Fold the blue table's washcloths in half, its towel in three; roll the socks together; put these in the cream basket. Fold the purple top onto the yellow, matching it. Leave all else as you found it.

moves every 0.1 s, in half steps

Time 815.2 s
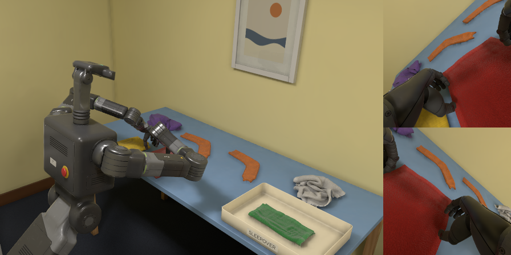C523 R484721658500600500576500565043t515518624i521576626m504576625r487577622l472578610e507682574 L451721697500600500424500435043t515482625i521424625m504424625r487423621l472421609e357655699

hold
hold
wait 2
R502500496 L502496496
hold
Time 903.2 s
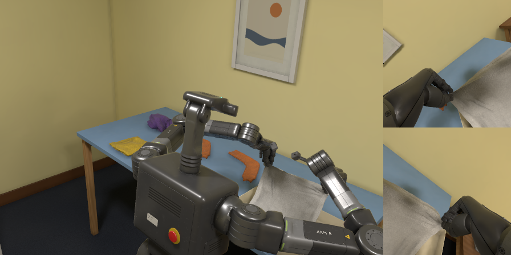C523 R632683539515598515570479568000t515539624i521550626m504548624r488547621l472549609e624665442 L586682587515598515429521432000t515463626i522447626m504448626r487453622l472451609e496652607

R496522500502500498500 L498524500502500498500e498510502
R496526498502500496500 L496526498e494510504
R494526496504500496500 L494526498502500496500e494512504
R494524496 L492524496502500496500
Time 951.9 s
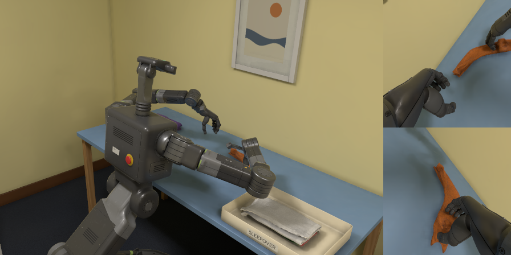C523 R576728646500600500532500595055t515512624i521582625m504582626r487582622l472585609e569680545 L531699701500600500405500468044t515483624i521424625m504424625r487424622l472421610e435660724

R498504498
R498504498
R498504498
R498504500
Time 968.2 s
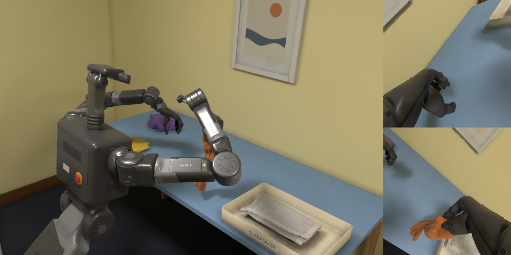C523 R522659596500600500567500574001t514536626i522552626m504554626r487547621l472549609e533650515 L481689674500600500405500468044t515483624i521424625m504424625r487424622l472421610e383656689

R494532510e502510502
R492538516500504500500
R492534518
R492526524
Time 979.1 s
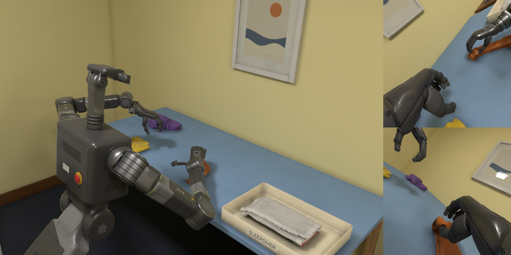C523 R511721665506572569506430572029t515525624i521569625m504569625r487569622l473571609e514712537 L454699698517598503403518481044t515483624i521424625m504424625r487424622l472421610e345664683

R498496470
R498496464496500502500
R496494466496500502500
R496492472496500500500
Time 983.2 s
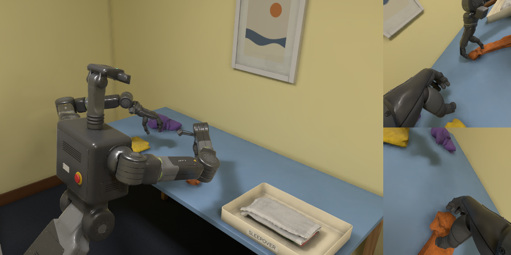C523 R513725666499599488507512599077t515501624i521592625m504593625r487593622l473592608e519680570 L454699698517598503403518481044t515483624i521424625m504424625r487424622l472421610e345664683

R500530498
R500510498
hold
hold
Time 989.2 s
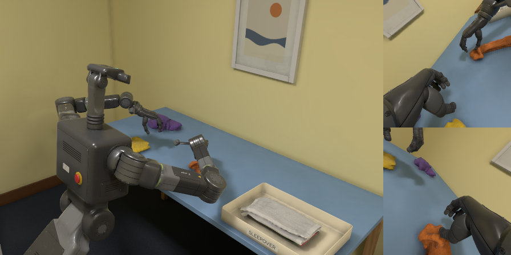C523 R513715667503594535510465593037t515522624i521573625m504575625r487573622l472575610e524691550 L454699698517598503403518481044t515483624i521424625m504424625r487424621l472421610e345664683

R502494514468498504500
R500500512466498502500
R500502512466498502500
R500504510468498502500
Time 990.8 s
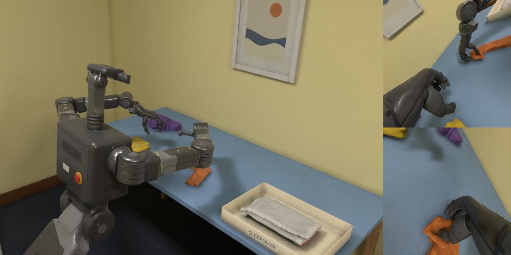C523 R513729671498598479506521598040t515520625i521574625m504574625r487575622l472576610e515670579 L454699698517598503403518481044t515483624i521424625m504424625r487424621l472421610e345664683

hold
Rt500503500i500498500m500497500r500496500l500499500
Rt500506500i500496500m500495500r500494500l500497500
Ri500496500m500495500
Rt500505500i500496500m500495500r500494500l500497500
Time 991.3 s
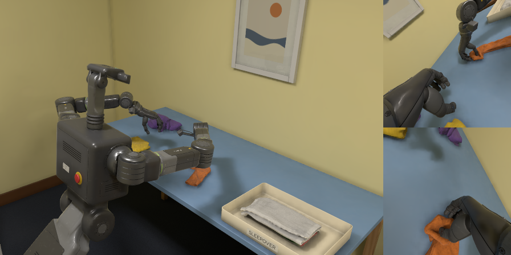C523 R513729671498598479506521598031t515524625i521571625m504569626r487569622l472574610e515670579 L454699698517598503403518481044t515483624i521424625m504424625r487424621l472421610e345664683

Rt500505500i500496500m500495500r500494500l500496500
Rt500505500i500496500m500495500r500494500l500496500
Rt500505500i500496500m500494500r500494500l500495500
Rt500505500i500496500m500494500r500494500l500494500
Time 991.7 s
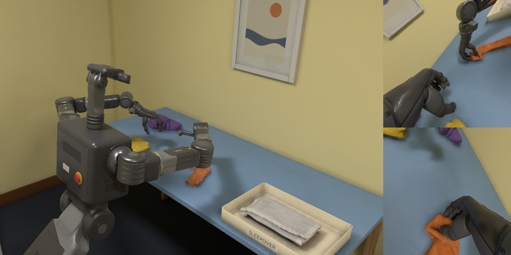C523 R513729671498598479506521598020t515529625i521566625m504563626r487562622l472569610e515670579 L454699698517598503403518481044t515483624i521424625m504424625r487424622l472421610e345664683

Rt500505499i500496500m500494499r500494500l500494500
Rt500506499i500496500m500494499r500494500l500494499
Rt500506500i500496500m500495500r500494500l500493499
Ri500496500m500496500r500494499l500494500
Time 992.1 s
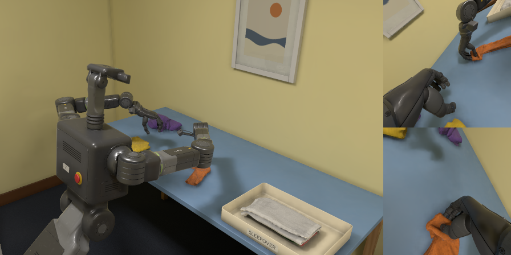C523 R513729671498598479506521598011t515533625i521561625m504556625r487554622l472560609e515670579 L454699698517598503403518481044t515483624i521424625m504424625r487424622l472421610e345664683

Rt500505500i500495500m500495500r500494499l501495500
Rt500508499i500495500m500495500r500494500l501495500
Rt500509499i500495500m500494500r500495500l500495500
Rt500504499i500494500m500494499l500495500
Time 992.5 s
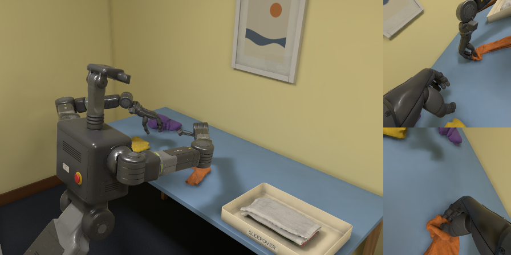C523 R513729671498598479506521598006t515534626i521557626m504553627r487548622l472554609e515670579 L454699698517598503403518481044t515483624i521424625m504424625r487424621l472421610e345664683

Ri500494500m500493499l500495500
Ri500493499l500496500
Ri500492498l500497500
Rt501518495i499492497m501495497
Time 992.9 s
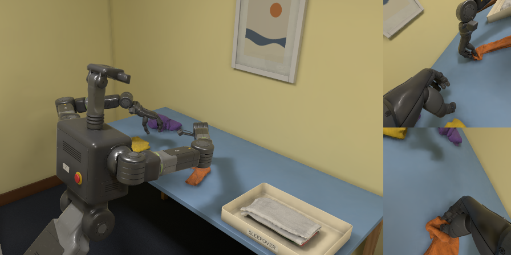C523 R513729671499598479506521598004t515531626i521551626m504550627r487547622l472549609e515670579 L454699698517598503403518481044t515483624i521424625m504424625r487424622l472421610e345664683

Rt502530489i498487494m501492495
Rt504540483i498483492m501489494
Rt504538483
hold
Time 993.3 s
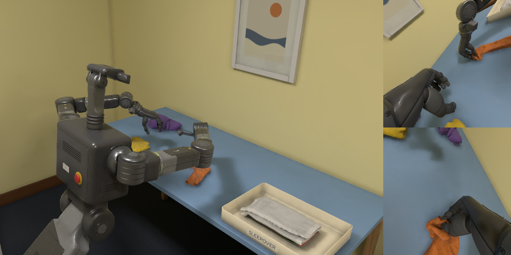C523 R513729671498598479506521598001t515535625i520553626m501550627r487547621l472549609e515670579 L454699698517598503403518481044t515483624i521424625m504424625r487424622l472421610e345664683

Rt504536483i499481491
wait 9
R500490494510502498500
R502478492520502498500
R502470488528502498500
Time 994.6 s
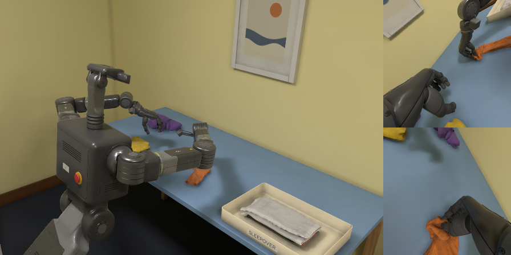C523 R513727670499599485507515599001t515536625i520553626m501550627r487547621l472549609e517670575 L454699698517598503403518481044t515483624i521424625m504424625r487424622l472421610e345664683

R502470486528502498500i499480491
R502474484528504498500
R502476484528504498500
R502480482526504498500
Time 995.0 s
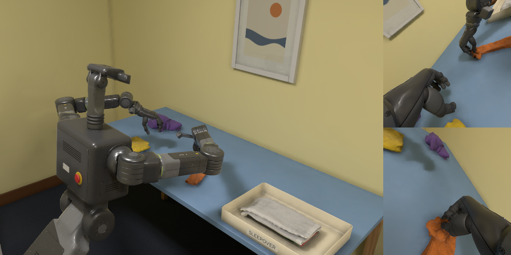C523 R514722669501600504509495599000t515537625i522553626m501550627r487547621l472549609e524670564 L454699698517598503403518481044t515483624i521424625m504424625r487424622l472421610e345664683

R502482480526504498500
R502484476526506498500
R500484472526506498500
R500484470526506496500
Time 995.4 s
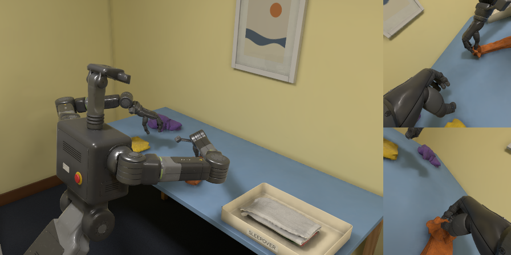C523 R514719665503597522513477597000t515537625i522554626m501550627r487547621l472549609e528673554 L454699698517598503403518481044t515483624i521424625m504424625r487424622l472421610e345664683

R500488470526506496500
R500492480518504498500
R500496490
hold
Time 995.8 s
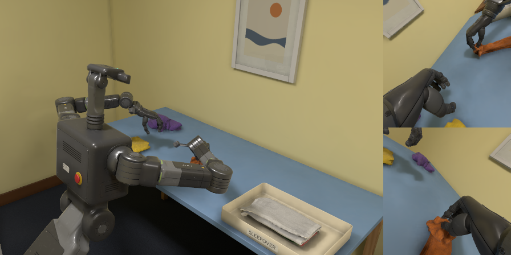C523 R514717662506594534515465593000t515537625i522554627m501551627r487547621l472549609e530678547 L454699698517598503403518481044t515483624i521424625m504424625r487424622l472421610e345664683

hold
hold
R502500486506502498500
R502500476514504498500
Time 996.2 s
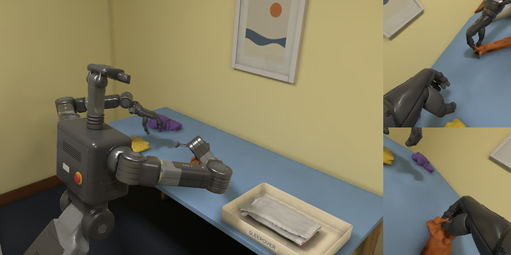C523 R514717661506593535515464592000t515537625i522554627m501551627r487547621l472549609e530678546 L454699698517598503403518481044t515483624i521424625m504424625r487424622l472421610e345664683

R502502470518504498500
R500500470520504498500
R500500472518504496500
R500502472518504496500
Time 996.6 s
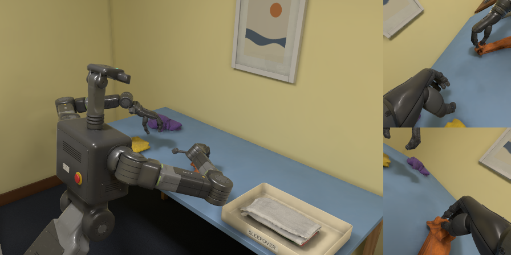C523 R515718656509588546517453587000t515538625i522554627m501551627r487547621l472549609e529686537 L454699698517598503403518481044t515483624i521424625m504424625r487424622l472421610e345664683

R498502474520502496500e470578458
R496504474520502496500e438628456
R498510474520502496500e408652460
R502512472520502496500e396638466
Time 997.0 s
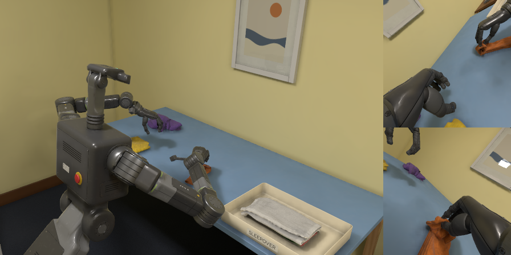C523 R514718652512581557517441579000t516538625i522554627m501551627r487547621l472549609e519707528 L454699698517598503403518481044t515483624i521424625m504424625r487424622l472421610e345664683

R504516472522502496500e396612468
R502516474522504494500m504488493e410582472
R502512482e442548482
R500504492506502498500
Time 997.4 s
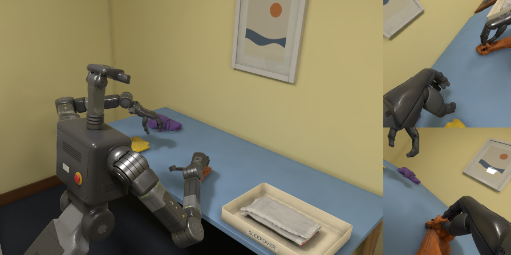C523 R515721648515573567516431571000t516538625i522554627m505552628r487547621l472549609e502724523 L454699698517598503403518481044t515483624i521424625m504424625r487424622l472421610e345664683

hold
hold
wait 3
R500496498
R500496500t501526488i498485493m498491494r500504501l499504501
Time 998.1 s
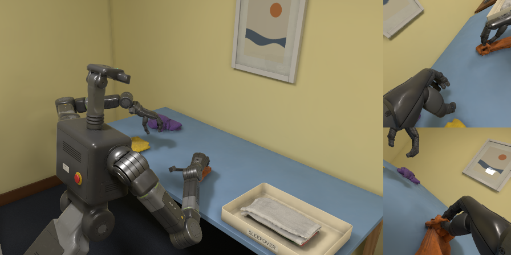C523 R515721648516572567516431571000t517538625i522554627m506552628r487547621l472549609e501725523 L454699698517598503403518481044t515483624i521424625m504424625r487424622l472421610e346664683

R500496500t499506496i499501498m498505497r499514502l499510501
R500496502498500500500t498489500i499512500m498515498r500523502l500520500
Rt498484500i499514499m500514499r500515499l500518500
R502496502t499482501i498514499m500514499r501507499l501510499
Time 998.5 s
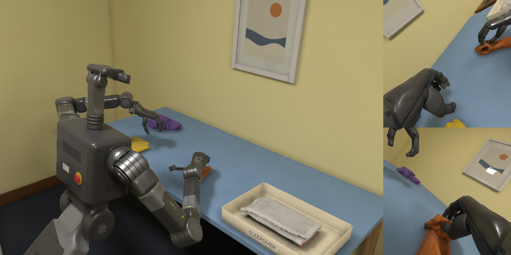C523 R515721648516573566516432571018t515531624i522564626m504565626r487566623l471566610e502724524 L454699698517598503403518481044t515483624i521424625m504424625r487424622l472421610e346664683

R502496500498498502500t500491500i499507499m500506499r501504498l501506499
R500494500t500498500i500502500m500502500
R500496500i500499500
R500498500
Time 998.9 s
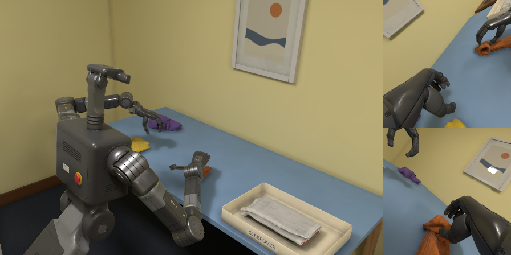C523 R515721649514574566516433572033t515523624i521571625m504570625r488570621l472572609e503723524 L454699698517598503403518481044t515483624i521424625m504424625r487424622l472421610e346664683

R500496500t500501500i500499500
hold
hold
hold
R498498484496502500500
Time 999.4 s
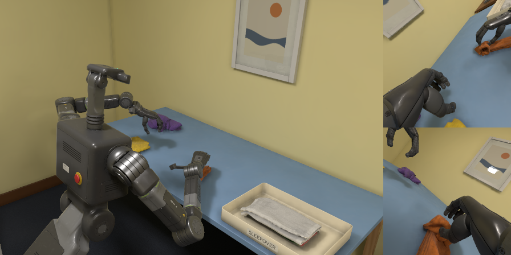C523 R515721649514574566516433572031t515524624i521570625m504570626r488570621l472572609e503723525 L454699698517598503403518481044t515483624i521424625m504424625r487424622l472421610e346664683

R494498470492502502500
R494496464492500502500
R494496468492500502500
R496496478490500502500
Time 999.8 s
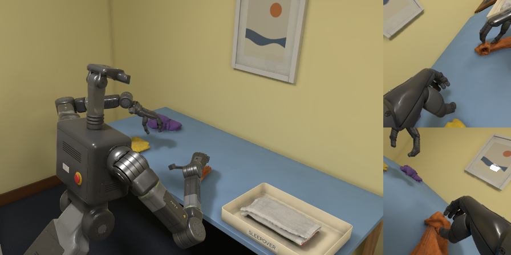C523 R514720644514577562518437575031t515524624i521570625m504570626r488570621l472572609e504722521 L454699698517598503403518481044t515483624i521424625m504424625r487424622l472421610e346664683

R496496488488500502500
R500492494486498502500
R500488498484498504500
R500480500484498504500
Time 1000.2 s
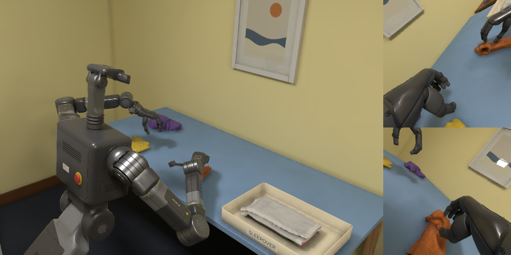C523 R514720642512583554518444581031t515524624i521570625m504570626r488570621l472572609e508719522 L454699698517598503403518481044t515483624i521424625m504424625r487424622l472421610e346664683

R500478502484498504500e534468526
R500474502482498504500e540460526
R502470502482500504500e540454528
R500464500482498504500
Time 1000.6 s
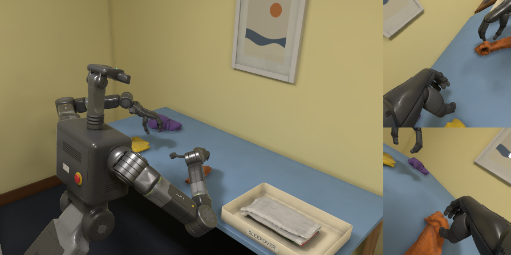C523 R514715643509589544519455587031t515524624i521570625m504570626r488570621l472572609e515712527 L454699698517598503403518481044t515483624i521424625m504424625r487424622l472421610e346664683

R500462500482498504500e536450532
R500460502482498504500e538444532
R502458504482498504500e534446536
R502454506482498504500
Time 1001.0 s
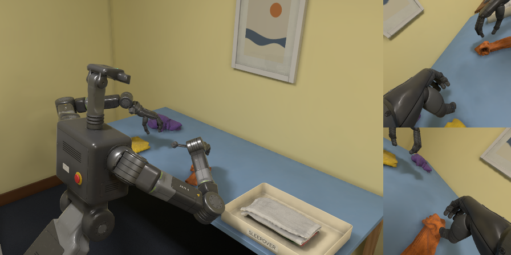C523 R514708643507594532519467593031t515524624i521570625m504570626r488570621l472572609e523701534 L454699698517598503403518481044t515483624i521424625m504424625r487424622l472421610e345664683

R502454506484498504500
R502468502
R500486498496500500500
hold
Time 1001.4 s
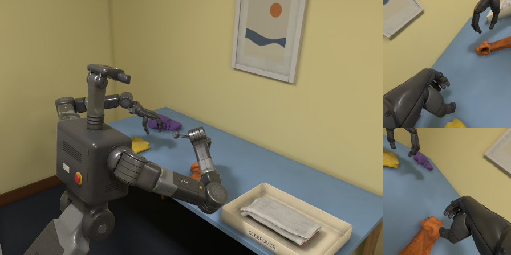C523 R514702644505597525518475595031t515524624i521570625m504570626r488570621l472572609e525696539 L454699698517598503403518481044t515483624i521424625m504424625r487424622l472421610e345664683

hold
hold
R504502518496498500500t500497500i500503500m500503500r500504500l500503500
R510506538488498502500
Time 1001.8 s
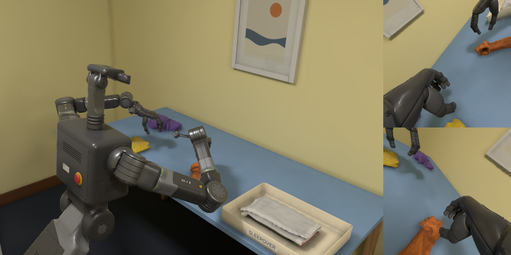C523 R515703646505597523518477596034t515522624i521571625m504571626r488572621l472574609e525695541 L454699698517598503403518481044t515483624i521424625m504424625r487424621l472421610e345664683

R514510548484498502500
R512514546484496502500
R510516540486496502500
R510516534486498502500
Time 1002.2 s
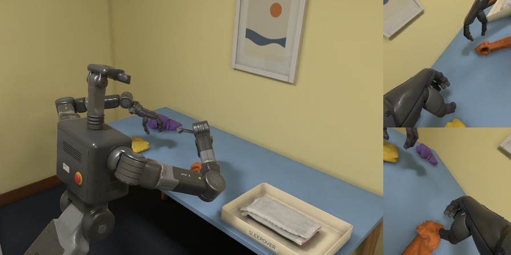C523 R517706655502599512516488598037t515521624i521573625m504573626r488574621l472575609e524691552 L454699698517598503403518481044t515483624i521424625m504424625r487424622l472421610e345664683

R510518530486498502500
R508520528486496502500
R508522526486496502500
R506524522486498502500
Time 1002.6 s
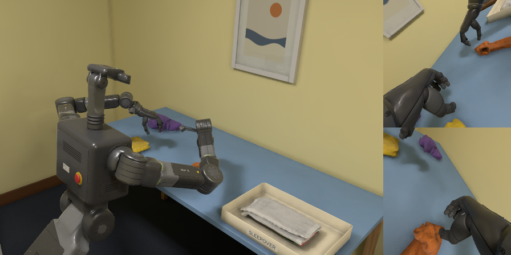C523 R519711660501600501514499599037t515521624i521573625m504573626r488574621l472575609e521688560 L454699698517598503403518481044t515483624i521424625m504424625r487424622l472421610e345664683

R506524516486498502500
R504524510486498502500
R502524506486498502500
R500526504486498502500
